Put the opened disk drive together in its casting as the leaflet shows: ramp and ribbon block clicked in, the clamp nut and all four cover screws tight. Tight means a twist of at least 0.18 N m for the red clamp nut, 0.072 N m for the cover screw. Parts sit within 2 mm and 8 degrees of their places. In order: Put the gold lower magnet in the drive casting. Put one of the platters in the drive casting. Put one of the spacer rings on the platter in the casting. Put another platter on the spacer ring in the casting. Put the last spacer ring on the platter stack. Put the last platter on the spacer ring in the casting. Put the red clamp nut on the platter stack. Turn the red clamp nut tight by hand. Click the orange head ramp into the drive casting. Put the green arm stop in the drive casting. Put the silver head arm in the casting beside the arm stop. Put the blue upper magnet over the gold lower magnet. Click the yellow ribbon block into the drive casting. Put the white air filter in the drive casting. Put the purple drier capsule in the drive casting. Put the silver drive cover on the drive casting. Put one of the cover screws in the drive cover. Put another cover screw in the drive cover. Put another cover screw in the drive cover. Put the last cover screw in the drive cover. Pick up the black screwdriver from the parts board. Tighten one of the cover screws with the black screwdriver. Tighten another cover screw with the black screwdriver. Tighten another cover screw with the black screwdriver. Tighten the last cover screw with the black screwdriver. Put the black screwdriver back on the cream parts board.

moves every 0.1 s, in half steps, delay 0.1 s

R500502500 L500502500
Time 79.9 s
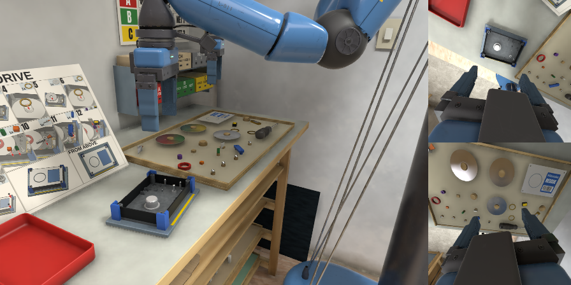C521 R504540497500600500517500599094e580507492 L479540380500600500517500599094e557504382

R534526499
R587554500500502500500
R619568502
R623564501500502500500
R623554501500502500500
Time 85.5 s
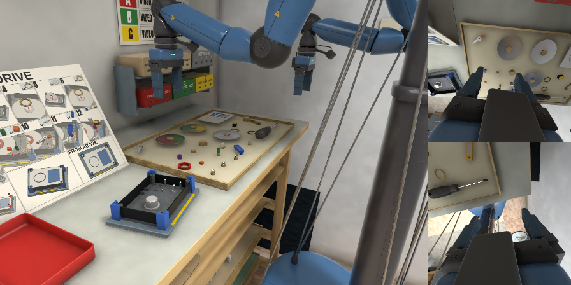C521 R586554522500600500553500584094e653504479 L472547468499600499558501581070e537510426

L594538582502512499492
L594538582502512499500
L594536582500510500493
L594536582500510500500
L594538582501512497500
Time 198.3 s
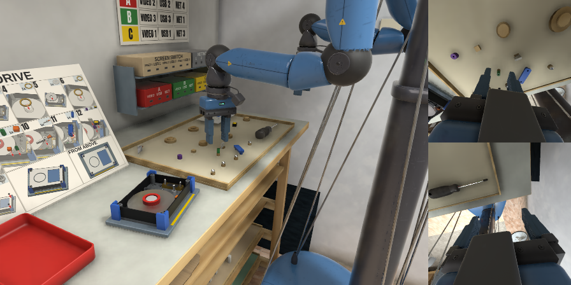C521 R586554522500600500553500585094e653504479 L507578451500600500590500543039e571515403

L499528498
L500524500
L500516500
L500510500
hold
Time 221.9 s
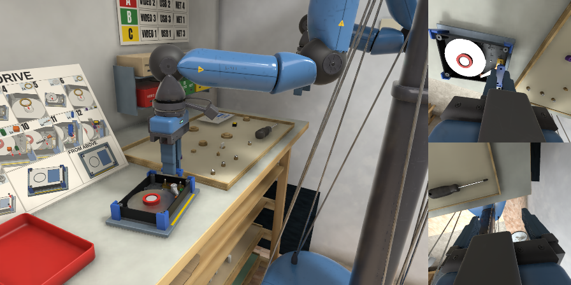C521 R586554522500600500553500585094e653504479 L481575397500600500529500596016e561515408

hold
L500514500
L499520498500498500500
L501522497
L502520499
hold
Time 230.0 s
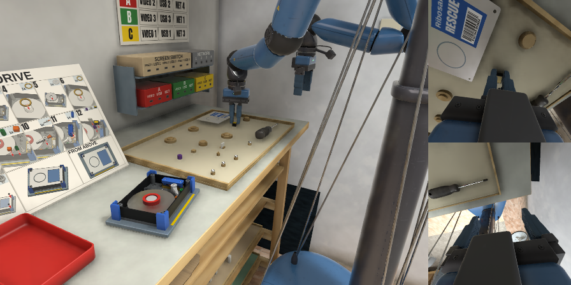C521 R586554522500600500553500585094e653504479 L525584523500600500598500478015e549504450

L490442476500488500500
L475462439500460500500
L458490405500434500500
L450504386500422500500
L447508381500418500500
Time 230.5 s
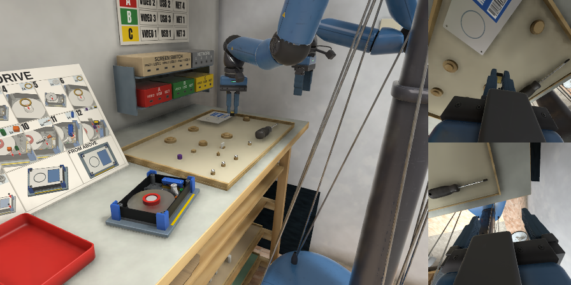C521 R586554522500600500553500585094e652504479 L520572511500600500600500506015e551510437

L447510381497418499500
L447510381497418499500
L449510380498416501500
L449510380498418501500
L447510381498418501500
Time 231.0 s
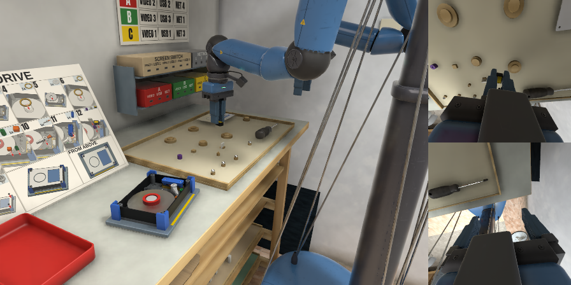C521 R586554522500600500553500584094e652504479 L506572478500600501567499574015e557515416

L447510379498416501500
L447508379498418501500
L447508381498418501500
L447510381498418501500
L447510379498418501500
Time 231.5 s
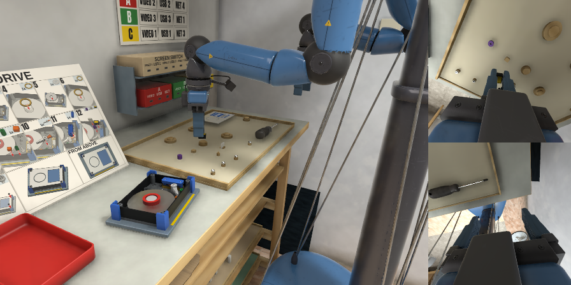C521 R586554522500600500553500584094e652504479 L492572446500600501496499600015e563516408

L447508379498418501500
L447508379497418499500
L447510381497418499500
L450510386498420501500
L458508400498432501500
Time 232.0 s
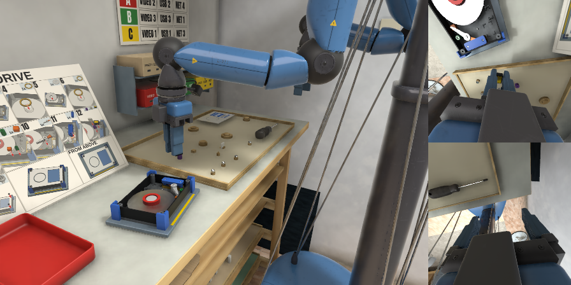C521 R586554522500600500553500584094e653504478 L479572413501600501428500569015e558515409

L464508417498446501500
L475512443498462501500
L485516467497476499500
L494522485
L498522496
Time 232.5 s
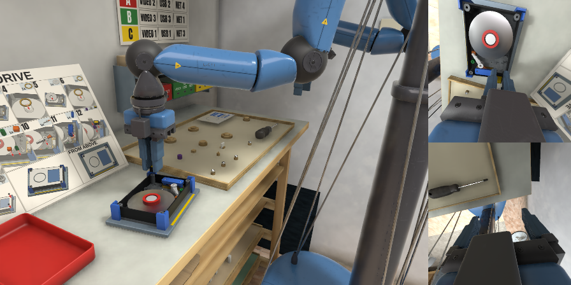C521 R586554522500600500553500584094e652504479 L471573394500600500405500530015e550515406

L500516500
L500510500
hold
hold
hold
L500508500500498500500
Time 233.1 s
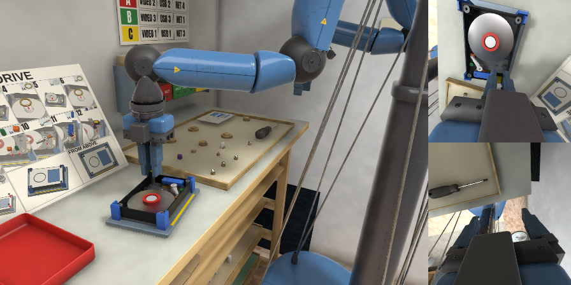C521 R586554522500600500553500585094e653504479 L471575394500600500404500530015e549514406

hold
hold
L500514500
L500520500
L500522500501498502500
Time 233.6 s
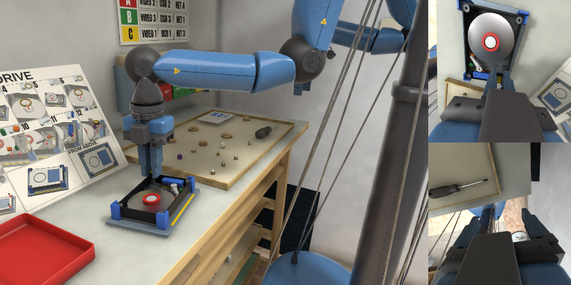C521 R586554522500600500553500585094e653504479 L471576394500600500404500529015e549514406

L498522501
hold
hold
hold
L502508499
hold
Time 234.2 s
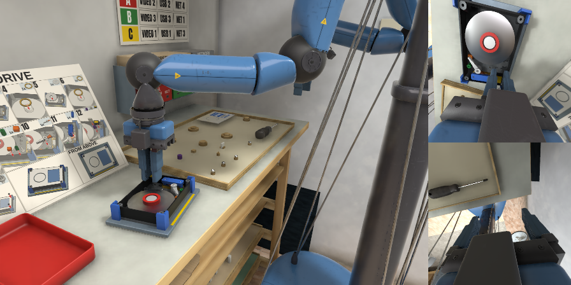C521 R586554522500600500553500585094e653504479 L470578394500600500404500528015e549514406

hold
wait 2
L501510502
L501512502
L500514500
L500516500
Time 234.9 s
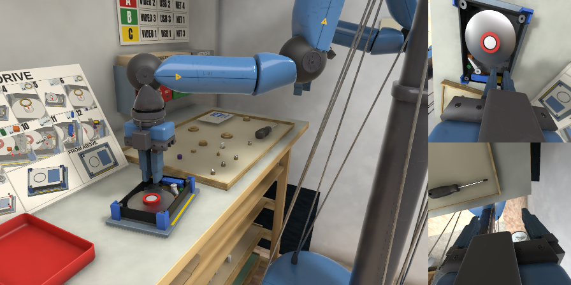C521 R586554522500600500553500585094e653504479 L471579394500600500404500528015e549514406

L500518500
L500518500
L500516500
L500516500
L500516500
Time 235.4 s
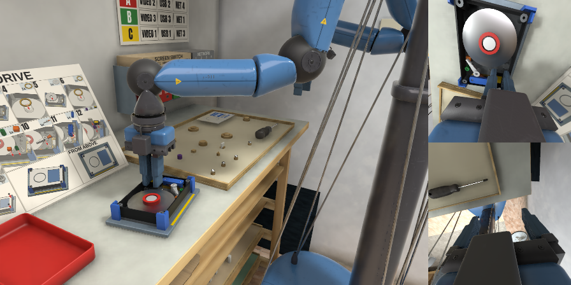C521 R586554522500600500553500585094e653504479 L471582394500600500404500528015e549514406

L500516500
hold
L500510500
L501510502500500500514
L501508502500500500504
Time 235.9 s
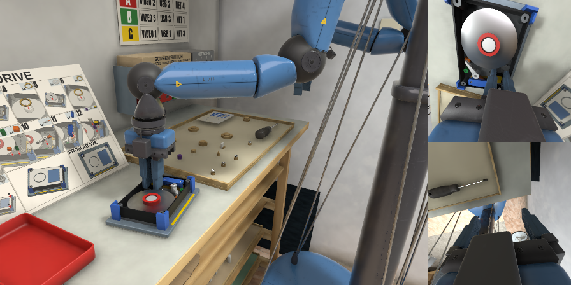C521 R586554522500600500553500585094e653504479 L471583393499600500404499528015e549514406

hold
hold
hold
hold
hold
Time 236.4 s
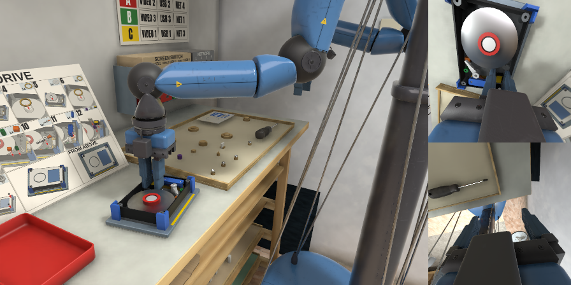C521 R586554522500600500553500584094e653504479 L471583394499600500404499528019e549514406

hold
L498502501
L498496501500500500481
hold
hold
hold
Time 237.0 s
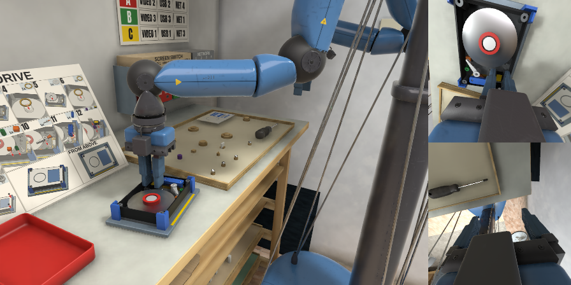C521 R586554522500600500553500585094e653504479 L471582394500600500404500528018e549514406

L500506500
hold
hold
L502510499
L500512500
L500514500
